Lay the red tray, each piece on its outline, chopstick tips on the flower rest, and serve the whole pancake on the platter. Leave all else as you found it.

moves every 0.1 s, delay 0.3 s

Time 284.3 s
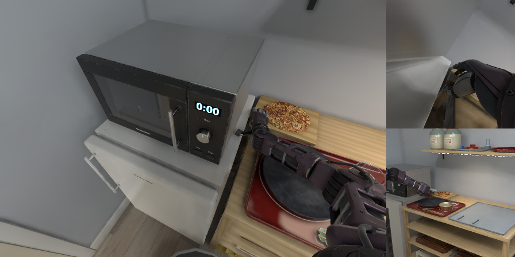C548 R569638384503582557534445576050t513532604i519600599m502590606r486589602l471600577e591592285 E490548

R500487499502500500500t498499502m500493501r499492501
R499491500t498498502m499494500r499493501
Rt498501501m499494500r499493501
Rt500507499r500493501
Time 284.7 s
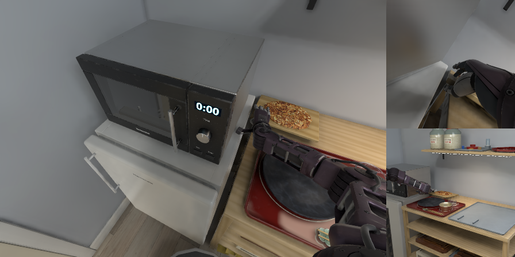C548 R569634384504580560534443575048t512531605i519600599m502582607r486581604l471600577e592590285 E490548

Rt502510497r500492500
Rt501505498m500497500r500492500
R500497497t501500499m500494500r500491500
R499495494500500500500t501500499m500493499r500491500
R499493490t501503499m500494500r500492500
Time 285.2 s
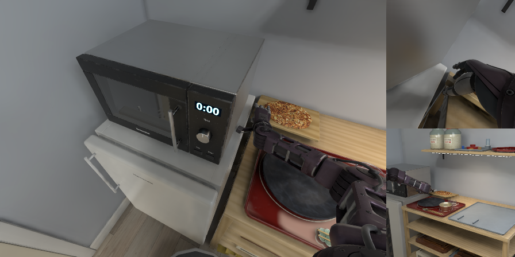C548 R569633384504580560533442575048t511529606i519600599m501578607r484577605l471600577e593590285 E490548

R499494487500500499500t501506499m500497500r500494500
R499496483t500506498
R499497481500500498500t499506498
R499500479499499498500t499504499
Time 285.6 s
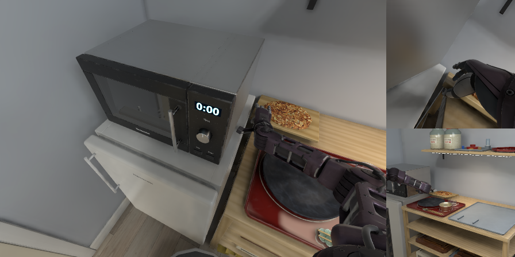C548 R569631382504580560533442574048t512525606i519600599m501571607r484568605l471600577e594589283 E490548

R499500479t504500500
R499500478500499499500t506500501
R498499478500499499500t506499500
R499499478499499498500t504500500
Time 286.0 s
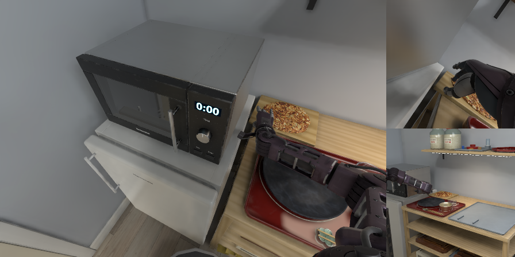C548 R569630375506580560532442575042t512531604i519600599m501570607r484564605l471600577e598588280 E490548

R499500479e509491492
R499500481500499498500
R498500483
R499499488
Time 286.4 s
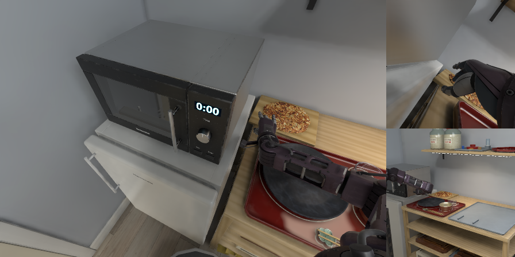C548 R569630366506580560530442575042t518530605i519600599m501570607r484564605l471600577e602586275 E490548

R499499494
hold
hold
Rm502507498r504506498
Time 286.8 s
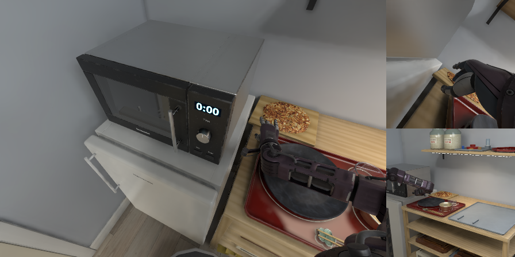C548 R569630359507580560528441576042t519530605i519600599m501570607r484564605l471600577e605583272 E490548

Rm503513500r503513500
Rm502513500r503513500
Rm501513499r502513499
Rm500513498r501513498
Rm500513497r501513498
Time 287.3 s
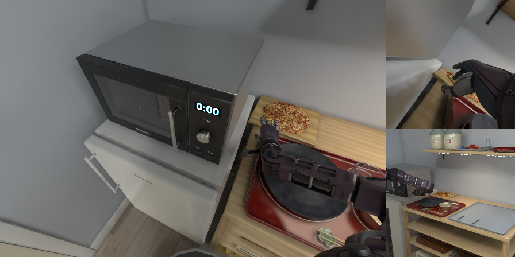C548 R569630359507580560528441576045t519530605i519600599m502576606r487569604l471600577e605583272 E490548

Rm500513497r500512497
Rm500510497r500512496
Rm500508498r499512495
Rm500506499r499512495
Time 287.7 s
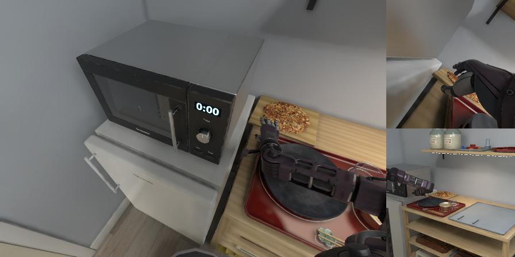C548 R569630359507580560528441576054t519530605i519600599m503594604r489588603l471600577e605583272 E490548

Rm500505499r499509495
Rr500506497
hold
Rt497506499r500502499
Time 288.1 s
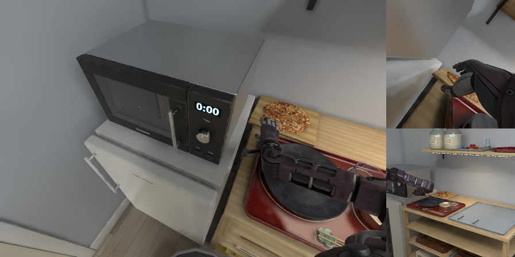C548 R569630359507580560528441576059t519531605i519600599m503604602r488601598l471600577e605583272 E490548

Rt495506499
hold
Rt497503499
hold
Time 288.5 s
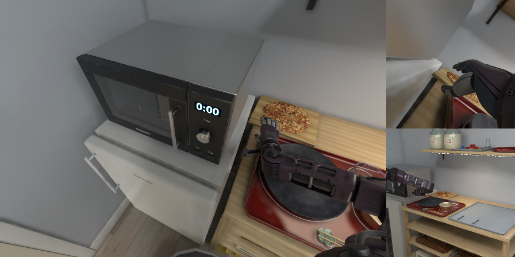C548 R569630359507580560528441576060t518531604i519600599m503607601r488607595l471600577e605583272 E490548

hold
Rt500501499
Rt500501499
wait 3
R497501510499501501500t500501500l499501499
R495501522498501503500
R494502530498501504500t500501500
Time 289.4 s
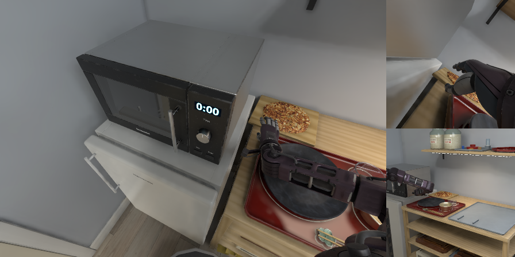C548 R569630359507580560528441576053t514538602i519600599m503607601r488607594l471600577e605583272 E490548

R494502531498502505500t500499500
R495505526497502504500t500499500
R496509519498501503500
R498514512498500502500
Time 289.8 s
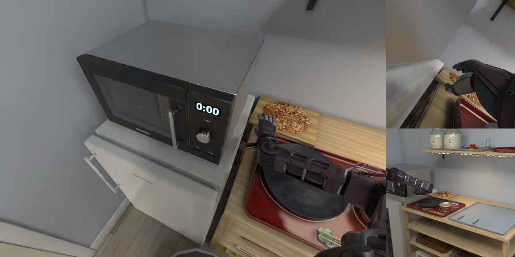C548 R567631368504582558532444577052t514539602i519600599m503607601r488607594l470600576e600587278 E490548

R499517507
R500516506499500500500e492505506
R500514506499500500500
R501510507
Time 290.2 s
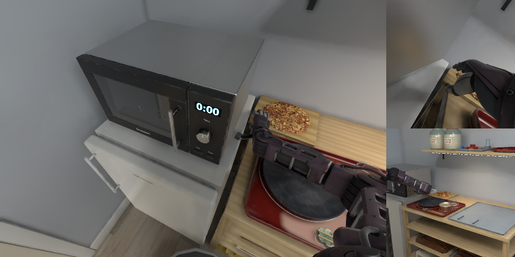C548 R566635375502584555535448578053t514538602i519600599m503607601r488607594l470600576e596590281 E490548

R503507508
R503503509
R503500509
R504499509
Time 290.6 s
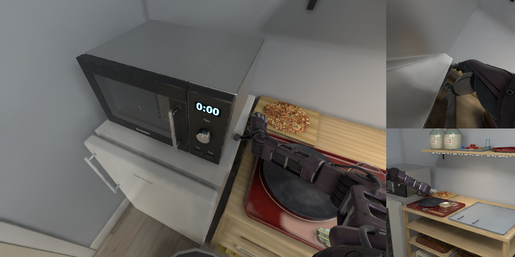C548 R567641378501585553535450579053t514538602i519600599m503607601r488607594l470600576e593592283 E490548

R504499508
R502499505
Rt500501500
hold
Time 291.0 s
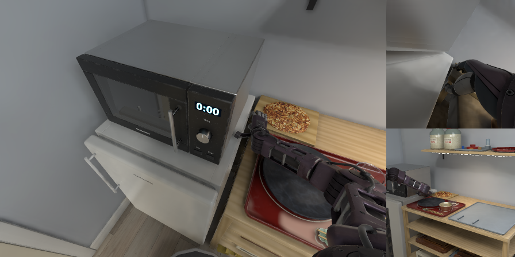C548 R568642382501585553535450579053t514538602i519600599m503607601r488607594l470600576e590593285 E490548

hold
R499497499502500499500l501499501
R499494499504500498500t500502498
R499492499505500498500t500499499
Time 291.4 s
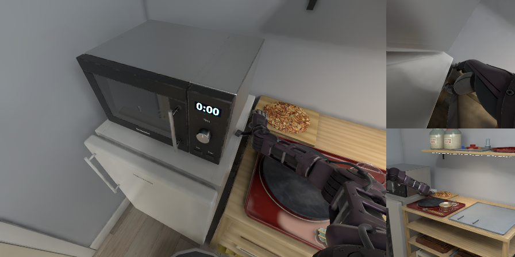C548 R569642384501584553535450579053t514538602i519600599m503607601r488607594l470600576e590593286 E490548

R499491499505500498500t499497499
R500490499505500498500t500499499
R500490499506500497500t501505497
R499489499506500497500t503512495
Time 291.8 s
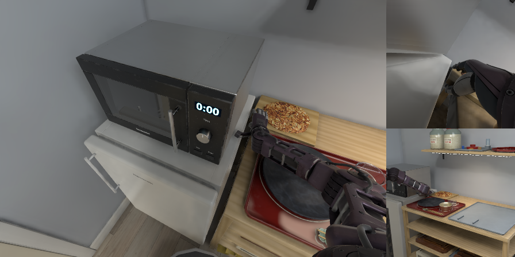C548 R569640384503582558534445576055t513536602i519600599m503607601r488607594l471599577e590593285 E490548

R499488499506500498500t504519492
R500488499505500498500t505522490
R500489500504500498500t504519491
R499489500503500498500t502513493
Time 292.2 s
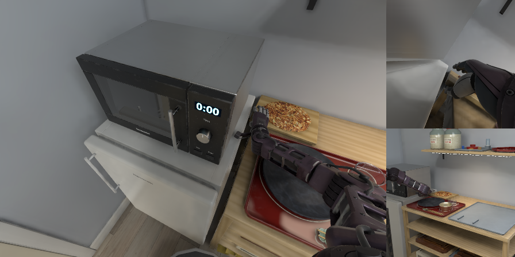C548 R569637384506576564532438571055t514536601i519600599m503607601r488607594l471599577e590594284 E490548

R499489499503500499500t500509495
Rt501506496
Rt507505496
R499498499
